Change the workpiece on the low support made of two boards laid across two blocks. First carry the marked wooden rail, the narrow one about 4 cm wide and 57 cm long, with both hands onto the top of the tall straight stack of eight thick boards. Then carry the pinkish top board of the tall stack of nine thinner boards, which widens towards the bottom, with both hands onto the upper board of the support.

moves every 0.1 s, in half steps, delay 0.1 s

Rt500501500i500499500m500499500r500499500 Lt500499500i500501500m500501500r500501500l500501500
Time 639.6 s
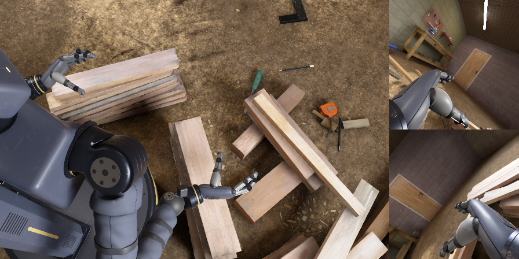C569 R531777330551504586586499449096t515488623i521606624m504606625r487607622l472604602e457741240 L415764398598505480480533408096t515512623i521394624m504394625r487393622l472396602e302753341

R507498504499498502500t500509501i500491501m500491500r500491500l500493504 L510500503t500491501i500509501m500509500r500509500l500507504
R520498507497496503500t500511501i500487501m500488500r500488500l500491505 L526500506500500503500t500489501i500513501m500512500r500512500l500508504
R537496512495492509500t500515501i500486501m500488500r500488500l501491504 L551498511502502507500t500485501i500514501m500512500r500512500
R553494518491486514500t500506500i500495500m500490500r500490500l501492503 L571498518505502509500t500497500i500501500m500501500l501505502
R566492521488478514500t500506500i500496500m500495500r500495500l500498501 L586498522505502512500t500489501i500505501m500502500r500506500l501506503
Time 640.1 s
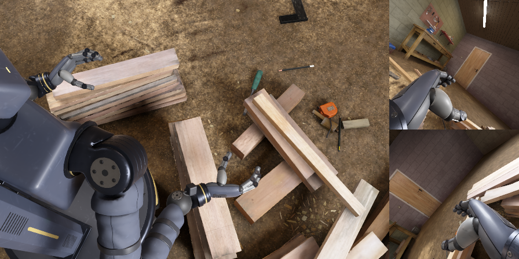C569 R537777332547509588588502453076t515501624i521591626m504594625r488594622l472595607e461740239 L424764400598509480478534408076t515499624i521409626m504406625r488406622l472404606e305756345

R573492525486474514500t500502500i500501500m500500499r500497500l500497501 L596498523504502514500t500497500i500503500m500504500
R573492525485472511500t500508500i500496500m500499500r500499500e605454494 L597498524504502517500i500503500m500505500r500503500
R570490525485470508500t500501500i500501500m500499500l500498501e605448499 L594496524506502518500i500501499m500505500
R569490524483470504500t500505500i500497500m500497500 L589496522507502516500t500489500i500503500
R564490523482470500500t500497500i500499500l500499501e572466514 L584498521507504516500t499500500i500501500
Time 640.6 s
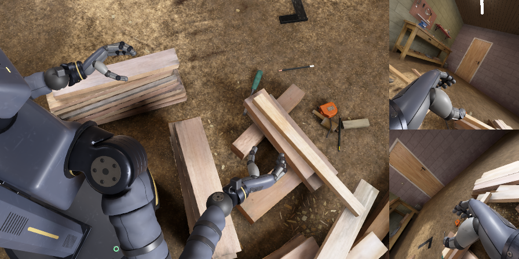C569 R556775339520525595597507477067t515507624i521589626m504590625r488589622l472591608e485730237 L450764406595523478471535411069t515495625i521411626m504410625r488411622l473409609e322764364

R561492520483472496500t500498500i500499500m500499500l500499500e541496519 L580498520504504517500t500502500
R560492522484472491500e518528525 L577498520504502517500
R557492522482472490500l500501500 L574498518506502515500
R553494518481474489500l500499500 L571496518506502515500
R551496517480476486500l500499500 L567496517505502512500
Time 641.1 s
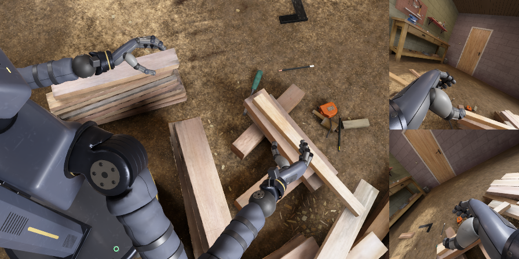C569 R572773345496540592600499504067t515506624i521588626m504588625r488589622l472591609e496733244 L471764412590538477463534414068t515495625i521412626m504412625r488411622l473409609e340763384

R548496517480476483500l500501500 L565498516505502512500
R547494519480476483500l500502500 L564500514504502514500e562474547
R544492519479478482500 L562498516505502512500e561470543
R543492520480480480500 L561498515504502511500e563470534
R543494520478480479500 L561498515504502511500e562470529
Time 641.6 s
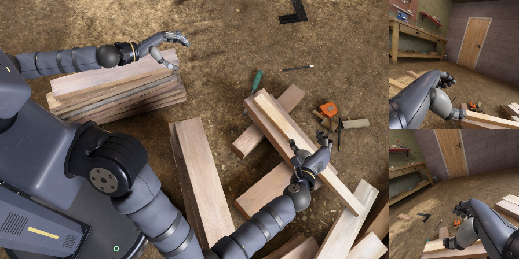C569 R585772350485558580595486528067t515506624i521588626m504588625r488589622l472591609e505739256 L489764416584549477457533416068t515495625i521412626m504412625r488411622l473409609e358757397

R544494519478482479500 L561498515504500511500e563470527
R544492519480482478500 L561496515505500509500e564468523
R546492520480484478500 L562498516504502508500e565466518
R544492522477484478500 L565498516502502510500
R544492522478486479500 L565498516502502510500
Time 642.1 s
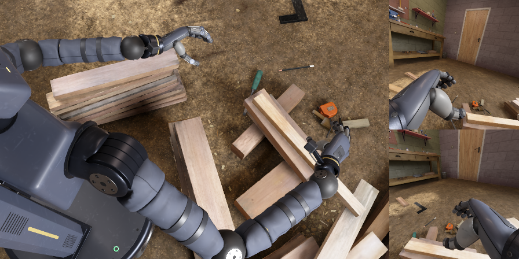C569 R597772355486576563584476548067t515506624i521588626m504588625r488589622l472591609e518735267 L507764420579558477453532418068t515495625i521412626m504412625r488411622l473409609e376748404

R544492519481488479500 L564498514504502508500e570450509
R540494515484492484500 L557498514503500505500e563448509
R531496513491496492500 L545498512e551458504
R519496508 L526500506e531474500
R507498504 L509500502e511490499
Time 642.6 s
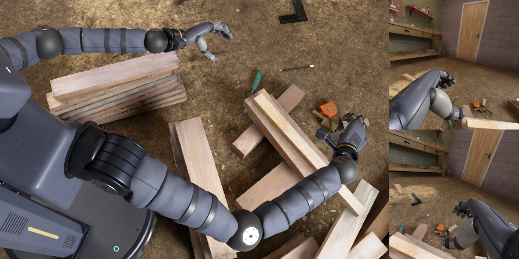C569 R607771359491586551576473559067t515506624i521588626m504588625r488589622l472591609e527729278 L521764424575562478450531419068t515495625i521412626m504412625r488411622l473409609e394735406

Le501500498
hold
hold
R500502500 L500502500
R500510500e500512500 L499510502e500510500
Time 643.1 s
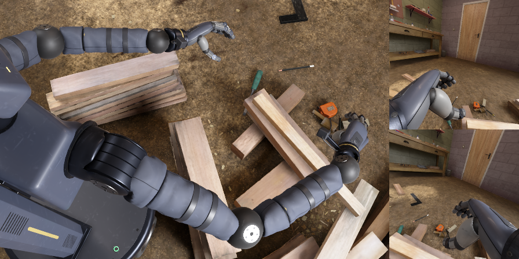C569 R608770359492586551576472559067t515506624i521588626m504588625r488589622l472591609e528729279 L522764424575562478451531419068t515495625i521412626m504412625r488411622l473409609e395734406

R500520500e498524499 L500520500e500520503
R500528500e500532497 L500528500e500530503
R500536500e500538497 L500534500e500538500
R500544500e499544502 L499544502e500544497
R500552500e498548506 L500554500e502548494
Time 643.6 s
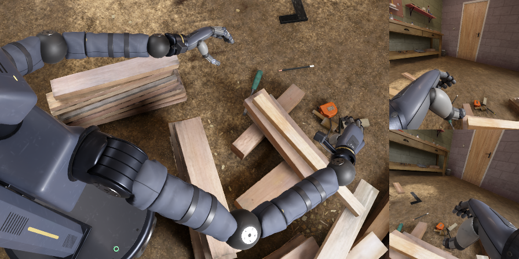C569 R608778359492586551576472559067t515506624i521588626m504588625r488589622l472591609e528736279 L522772424575562478451531419068t515495625i521412626m504412625r488411622l473409609e395740406

R500550500e497546503 L500550500e502546494
R500542500e500542500 L500542500e501542498
R500538500e501540498 L500540500e500540500
R500540500e500540500 L500540500e500540500
R500538500e498540499 L500538500e500540500
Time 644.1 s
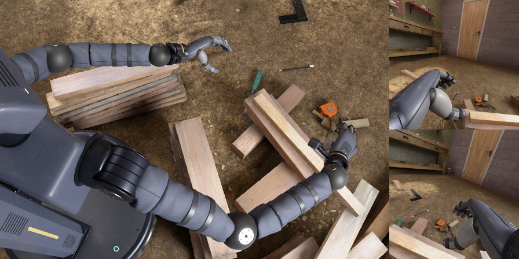C569 R608791359492586551576472559067t515506624i521588626m504588625r488589622l472591609e527748280 L522785424575562478451531419068t515495625i521412626m504412625r488411622l473409609e395753405

R500538500e498540499 L498538499e500540500
R500538500e500538497 L498538499e500540500
R500540500e500540500 L500540500e500540500
R500538500e498540499 L500540500e502538501
R500540500e498540499 L500540500e500540500
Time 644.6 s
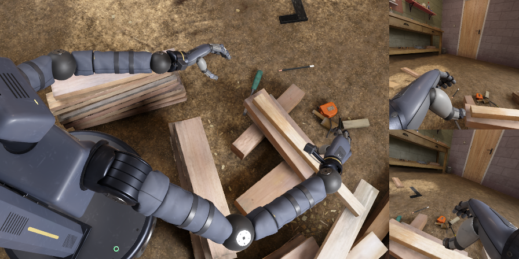C569 R608803359492586551576472559067t515506624i521588626m504588625r488589622l472591609e527760280 L522796424575562478451531419068t515495625i521412626m504412625r488411622l473409609e395764405

R500540500e500540500 L500540500e501542498
R500538500e500540497 L500538500e500540500
R500540500e498542499 L500540500e500540500
R500540500e498542499 L500540500e500540500
R500540500e498540499 L500540500e500540500
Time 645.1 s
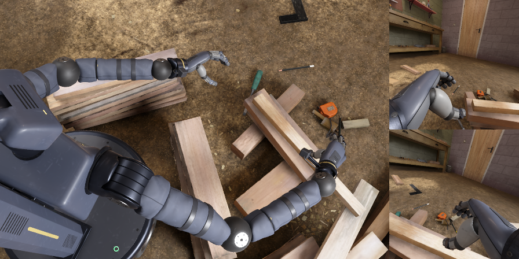C569 R608814359492586551576472559067t515506624i521588626m504588625r488589622l472591609e527771280 L522808424575562478451531419068t515495625i521412626m504412625r488411622l473409609e395775406

R500538500e500540497 L500538500e500540500
R500540500e498542499 L500540500e500542500
R500542500e500542500 L500542500e500542500
R500538500e500540497 L500538500e499540502
R500530500e502536494 L500530500e498536506
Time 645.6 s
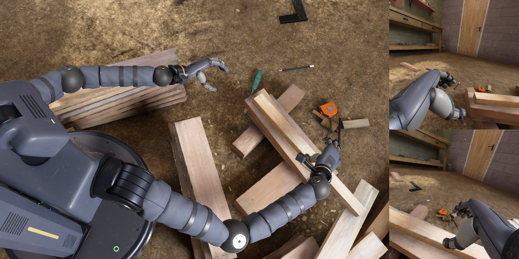C569 R608825359492586551576472559067t515506624i521588626m504588625r488589622l472591609e527783280 L522819424575562478451531419068t515495625i521412626m504412625r488411622l473409609e395787406

R500518500e501524496 L500520500e498524506
R500508500e500510497 L500510500e499510502
Le501502498
hold
hold
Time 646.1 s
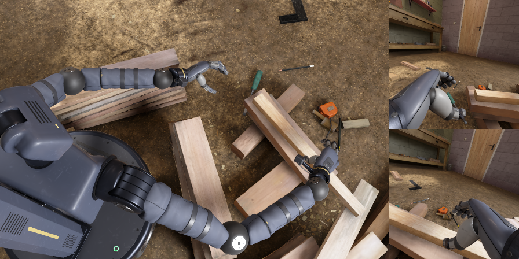C569 R608829359492586551576472559067t515506624i521588626m504588625r488589622l472591609e528788279 L523823424575562478451531419068t515495625i521412626m504412625r488411622l473409609e395792406

R500504500 L498500499
R501512496
R503524490
R503540490
R501550496
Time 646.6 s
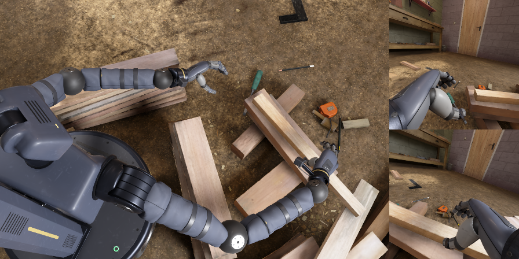C569 R609833358492586551576472559067t515506624i521588626m504588625r488589622l472591609e527789280 L522823424575562478451531419068t515495625i521412626m504412625r488411622l473409609e395793406

R500548500
R500536500t500504500i500497500m500496500r500496500l500496501
R500522500t500505500i500496500m500495500r500495500l500495501
R500516500i500496500m500495500r500495500l500495500
Rt500504500i500496500m500495500r500495500l500496500
